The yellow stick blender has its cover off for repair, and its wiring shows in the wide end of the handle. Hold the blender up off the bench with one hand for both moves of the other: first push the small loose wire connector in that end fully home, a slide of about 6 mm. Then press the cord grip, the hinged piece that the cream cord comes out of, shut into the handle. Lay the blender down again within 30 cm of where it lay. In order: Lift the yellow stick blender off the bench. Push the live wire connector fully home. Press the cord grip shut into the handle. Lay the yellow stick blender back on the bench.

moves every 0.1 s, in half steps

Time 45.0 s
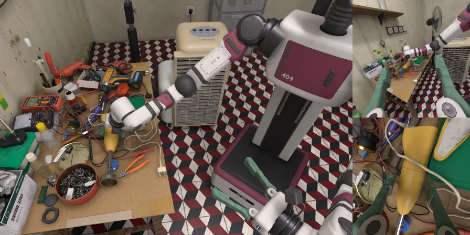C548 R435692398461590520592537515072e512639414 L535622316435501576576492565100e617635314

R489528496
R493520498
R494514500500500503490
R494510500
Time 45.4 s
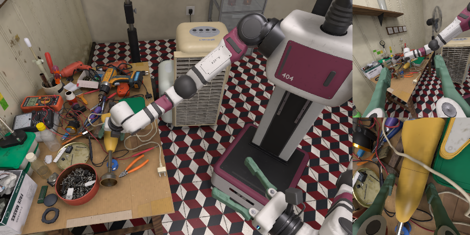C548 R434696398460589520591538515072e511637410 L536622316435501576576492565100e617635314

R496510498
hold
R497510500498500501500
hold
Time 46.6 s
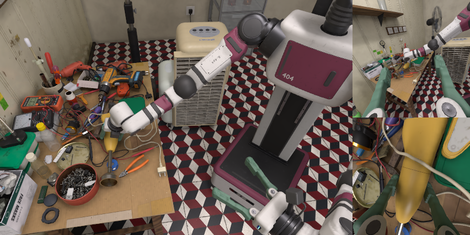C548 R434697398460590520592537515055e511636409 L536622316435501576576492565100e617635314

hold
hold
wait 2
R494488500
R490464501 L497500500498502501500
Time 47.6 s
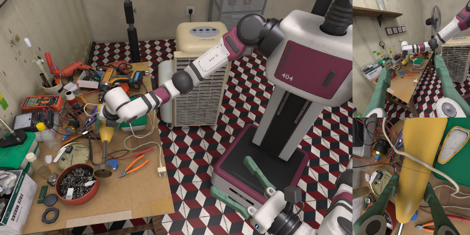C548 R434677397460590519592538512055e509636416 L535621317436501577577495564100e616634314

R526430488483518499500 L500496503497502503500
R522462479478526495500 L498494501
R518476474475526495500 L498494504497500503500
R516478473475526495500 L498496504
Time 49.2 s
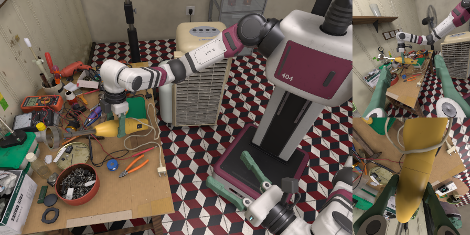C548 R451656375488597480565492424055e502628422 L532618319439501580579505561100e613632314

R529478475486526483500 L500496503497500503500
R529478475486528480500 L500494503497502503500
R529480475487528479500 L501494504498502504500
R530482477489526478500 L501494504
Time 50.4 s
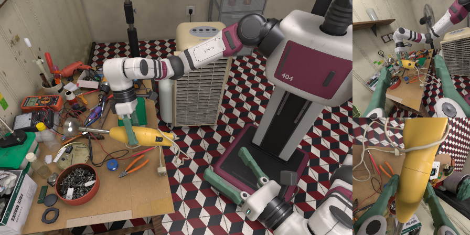C548 R472648360518589458494459409055e501625424 L531615321441502581580513558100e611630315

R538488486499522472500 L501494504500502503500
R539488488501522470500 L498494504498502504500
R539490490504522471500 L498496504
R540490492507520471500 L500496503497500503500
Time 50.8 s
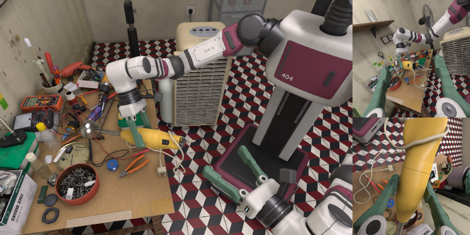C548 R481646357530584455468464412055e501626425 L531615322442501582581515557100e610630315

R540490492507520471500
R540492495508520469500 L500498503
R541494496511518470500 L488502505
R541494496511518470500 L477508507
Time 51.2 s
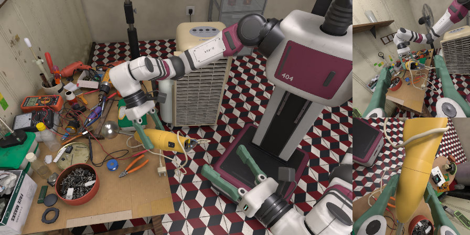C548 R490645355542579455448480417055e502627425 L529615323442502582581516557100e609629315

R541494499512516471500 L464512510
R541494502514516473500 L457514511
R537496503515514474500 L459514511
R532496504512510477500 L467514510
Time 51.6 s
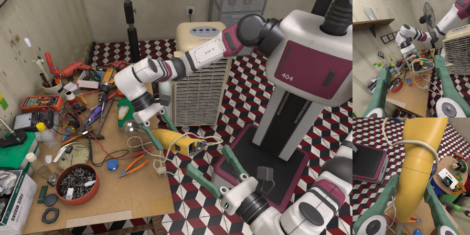C548 R498645355553573456435502424055e503629426 L521618325443501582581516556100e602624317

R527494504510508481500 L474510506
R521494503510506487500 L481504506
R515496503508504491500 L488502502
R510496502505502493500 L496502501500500500500
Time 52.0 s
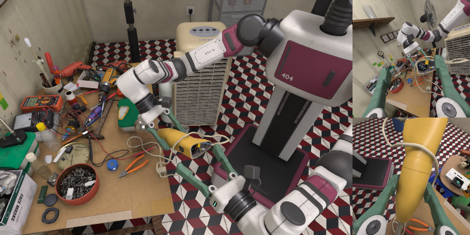C548 R503645356559570459432515428055e503630426 L516620326442501582581516557100e598619318

L498500501
hold
hold
hold
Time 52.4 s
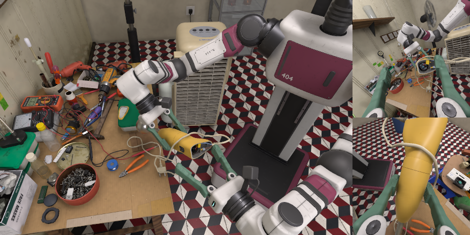C548 R504645356560569459432516428055e503630426 L516620326443501582581516556100e598618318

hold
hold
hold
R501496502 L503498500
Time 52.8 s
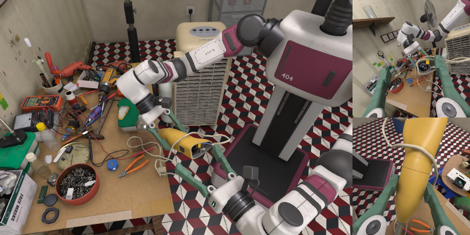C548 R504645356560569459432516428055e503630426 L516620326443501582581516557100e598618318

hold
hold
hold
L495504504498498504500
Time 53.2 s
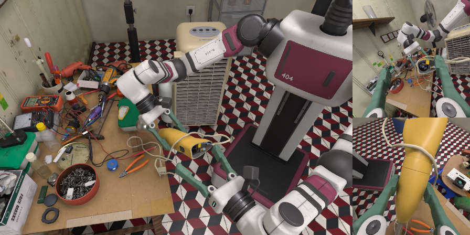C548 R504645356560569459432516428055e503630426 L516620326442501582581517557100e598619318

L488508508497496505500
L484510509498494507500
L484508509498494507500
L484508509498494507500
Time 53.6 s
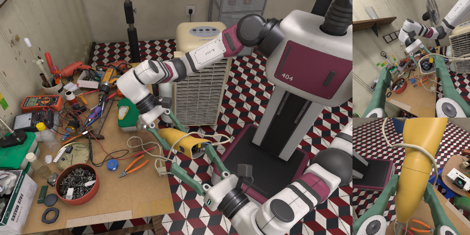C548 R504645356560569459432516428055e503630426 L512622328439500579577522560100e597620320

L485510510500494506500
L491508508500496503500
L495504504
L497502503
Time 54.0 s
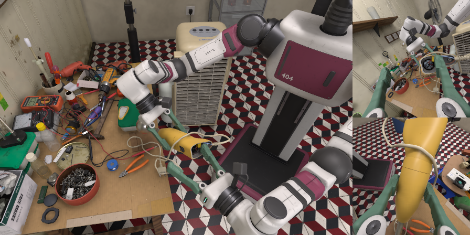C548 R504645356560569459432516428055e503630426 L510624330437499578576523561100e596621322

L498500504
L502500506
L505500506
R503496500500502500500 L508500506
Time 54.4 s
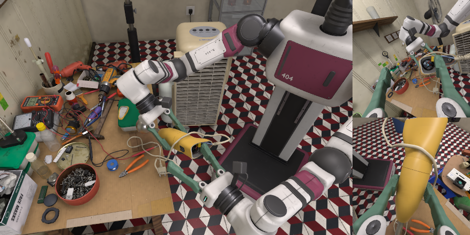C548 R504645356560569459433516428055e503630426 L510624330437499578575523561099e596622322

L508500506
L509500508
L509500508
R499494498 L508500506
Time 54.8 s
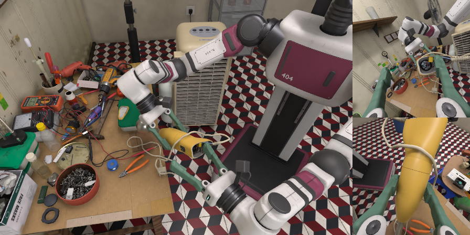C548 R504645356560569459433516428055e504630426 L512624331437499578576523561099e598626323

L510500505
L510496499
L510492494
L512490490
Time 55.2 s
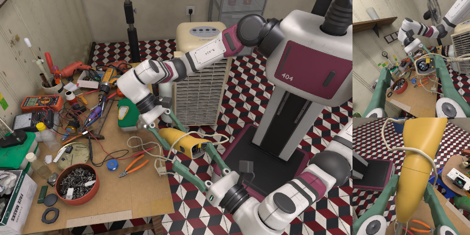C548 R504645356559569459432516429055e503630426 L513623330437499578576523561100e599627323

L512490490
L515490493
L517490496
L520490499
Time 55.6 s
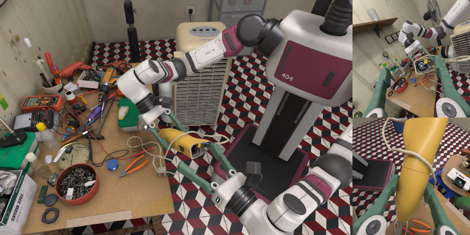C548 R504645356560569459432516429055e503630427 L517621329437499578575523561100e602629322

L518490500
L513492500
hold
hold
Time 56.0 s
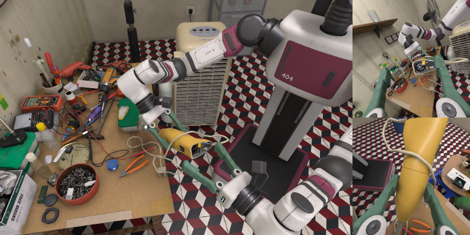C548 R504645356559569459432516429055e503630426 L519620329437499578575523561100e603631322

hold
hold
hold
hold
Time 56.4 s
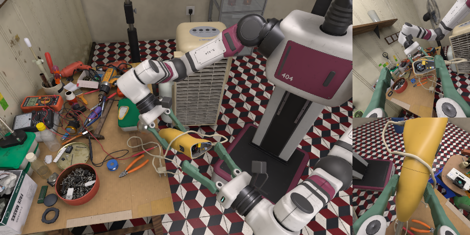C548 R504645356559569459432516429055e503630427 L519620329437499578576523561100e603631322

hold
hold
hold
hold
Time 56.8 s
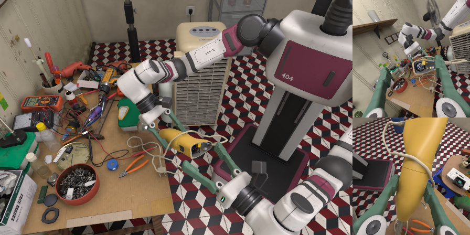C548 R504645356559569459432516429055e503630427 L519620329437499578576523561100e603631322

hold
hold
hold
hold
hold
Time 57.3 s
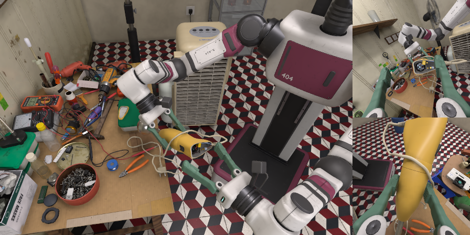C548 R504645356559569459432516429055e503630427 L519620329437499578576523561100e603631322

hold
hold
hold
L504504507492502494500
L506508513484502490500
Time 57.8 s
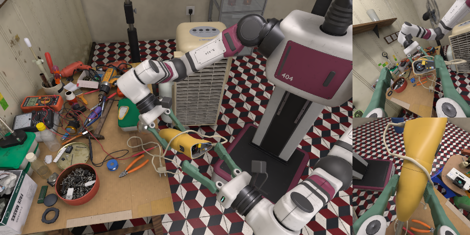C548 R504645356559569459432516429055e503630427 L519621329438502578576523560100e603631322

L507510515481502487500
L507512515483502486500
L507510515483504486500
L507510515481504487500
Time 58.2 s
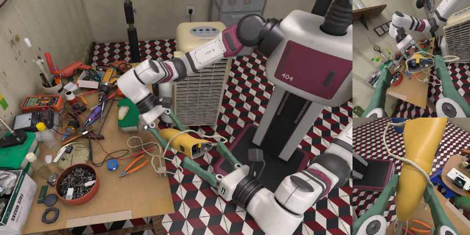C548 R504645356559569459432516429055e503630427 L520623332440519578580523556100e602631324

L507510515481504487500
L507510515484504487500
L503506513491502492500
L496506511496500498500
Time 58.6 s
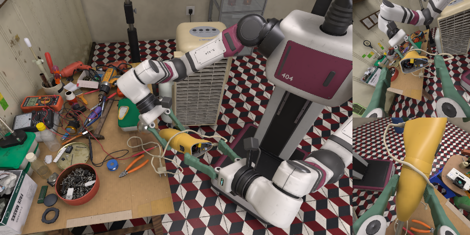C548 R504645356559569458431516429055e503630427 L521626335444532576583523551100e599631327

L495506510
L495506510
L495506510
L495506510
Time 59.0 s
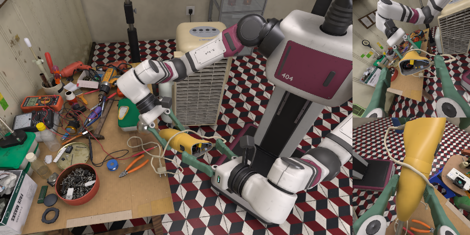C548 R504645356560569459432516429054e503630426 L520627337444533576583523551100e598631329

L497504508
L498502504
L498500504
L498500504
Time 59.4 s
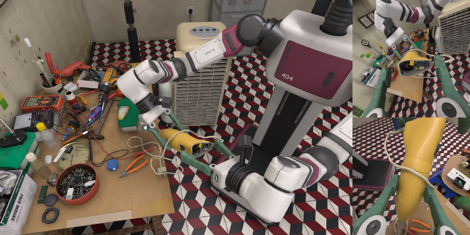C548 R504645356559569459432516429054e503630427 L519628338444533576583523551100e598632330

hold
L500500503
hold
hold
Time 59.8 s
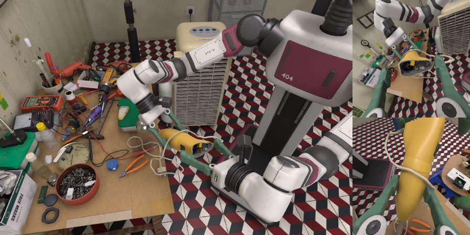C548 R504645356559569459432516428054e503630426 L519628338444533576583523551100e598632330

hold
hold
hold
hold
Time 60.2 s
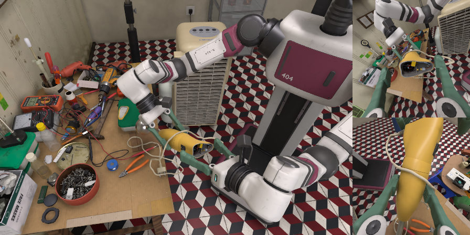C548 R504645356559569459432516429054e503630427 L519628338444533576583523551100e598632330

hold
L501498502
L503496500
L503496497
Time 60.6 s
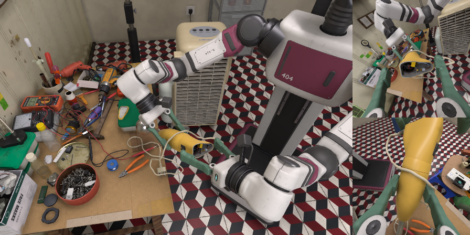C548 R504644356559569459432516429054e503630426 L519628338444533576583523551100e598632330

L505496496
L508492491
L511488485
L514484483
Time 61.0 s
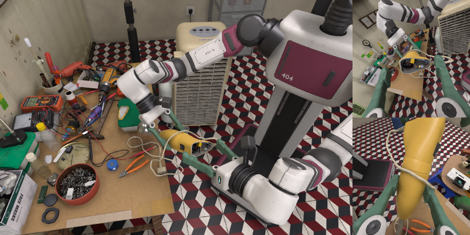C548 R504645356559569459432516429054e503630427 L520626336444533576583523551100e599631328

R498496501 L516484481
R486498496498500504500 L519480476
R468502490498500510500 L525476471
R442508481497500518500 L531472466
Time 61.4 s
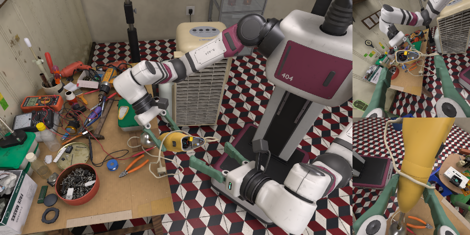C548 R498646354556572458431512428054e503629425 L525622330444533576583523551100e601629323

R418516475495500525500 L534468460
R407522474496496529500 L531470463
R408530478500492531500 L527476469
R420534487503488531500 L522482479
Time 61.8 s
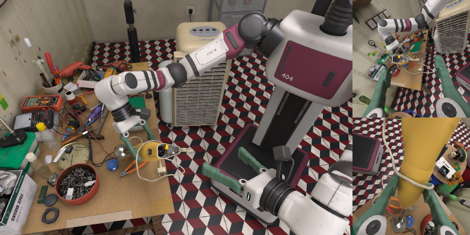C548 R479652349542581459435496424054e502624411 L531616322444533576583523552100e606626315

R434536496508482530500 L517486486
R451532505512476526500 L509492492
R469526513514472522500
R482520518514470520500 L503498500
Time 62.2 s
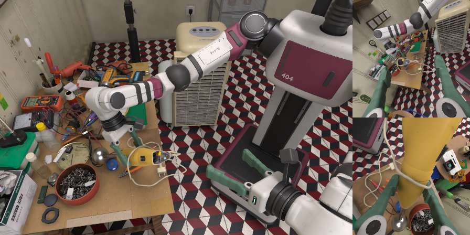C548 R469660351533591474452493413054e504616398 L533615320444533576583523551100e608625313

R488516520516470515500
R493510522514470514500
R497506521513468512500
R498506523515466511500
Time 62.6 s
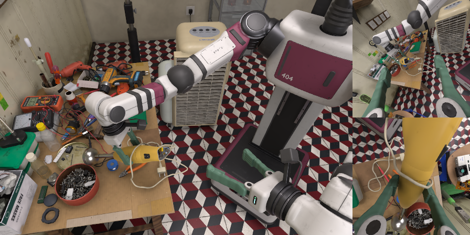C548 R468664355528596492474499403054e506612391 L533614320444533576583523551100e608624313

R500504521513464510500
R498502520512464508500 L501500502
R500502521514466507500
R498500520512466505500
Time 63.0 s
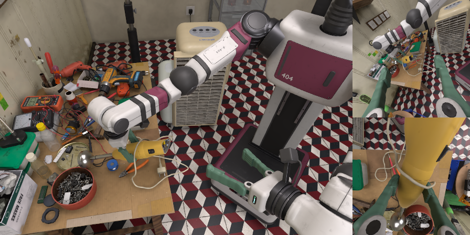C548 R467666360522597509500509400054e509610386 L533615321444533576583523551100e608625313

R498500520512464505500
R497498518512464505500
R496500520514464504500
R496498517514466504500
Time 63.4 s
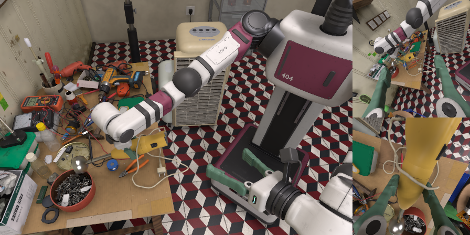C548 R466667364515596523527519405054e511608383 L533615321444533576583523551100e608625313

R495498515514466504500
R492498515514466507500
R490496513514466507500
R488498513512468508500
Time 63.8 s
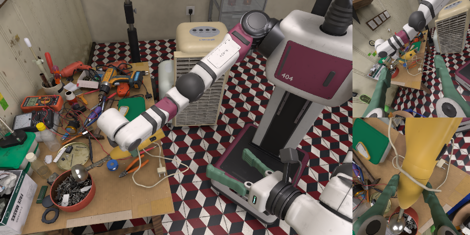C548 R464667367503594535550529418054e513612381 L533615321444533576583523551100e608625313

R488498510513468510500 L503498500
R485498507513468510500
R484496506515468511500
R484496506512468514500
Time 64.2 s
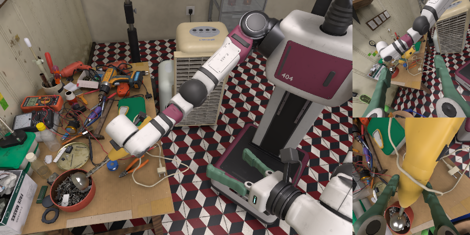C548 R460668369486589543565541437054e516619382 L533615320444533576583523551100e608625313

R482496507512468514500
R481498506509468513500
R481496503507468515500
R484496503509468516500
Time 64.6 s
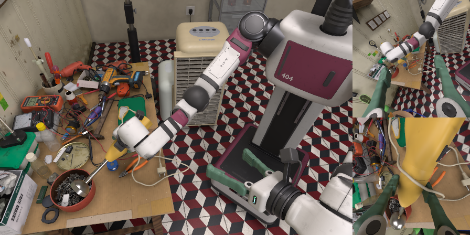C548 R456668370465584542574552458054e519629386 L533615320444533576583523551100e608625313

R484494503509468516500
R483494501507468518500
R484494500504468517500
R487494500504468517500
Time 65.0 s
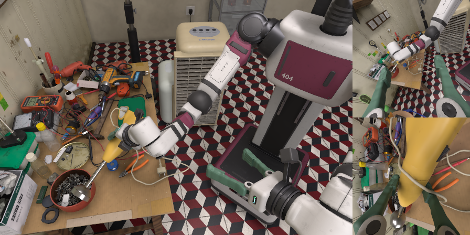C548 R452667370444576535574564479054e523638392 L533615320444533576583523551100e608625313

R487492500506470519500
R488492502504470520500 L501498502
R488492502504468520500
R484504503504468520500
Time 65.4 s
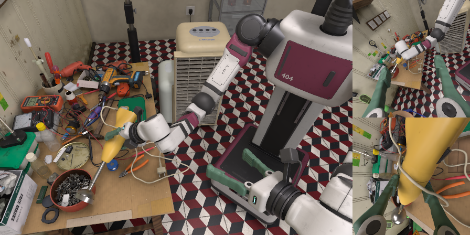C548 R449667370427565521567575500054e528647399 L533615320444533576583523551100e608625313

R477522507503472519500
R466548513502482512500
R459570519501490502500
R461572531502496490500
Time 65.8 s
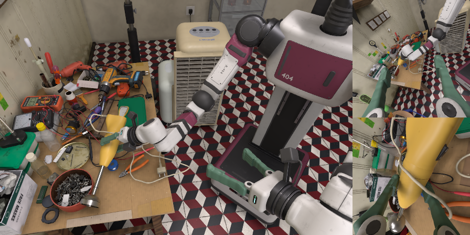C548 R441679374422561513562578509054e529651407 L533614320444533576583523551100e608625313

R468564543503500479500
R475546550504502473500
R484534555504502473500
R491526555505500478500
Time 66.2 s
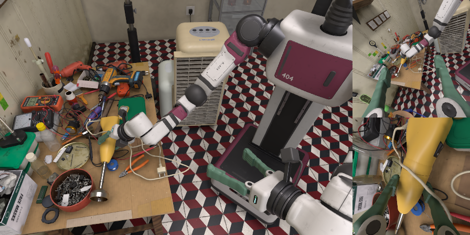C548 R435688384434574514575565512054e522647410 L533614320444533576583523551100e608625313

R497532558503502479500
R496530551504502483500
R497512539504502489500 L500498500
R502504530502502490500
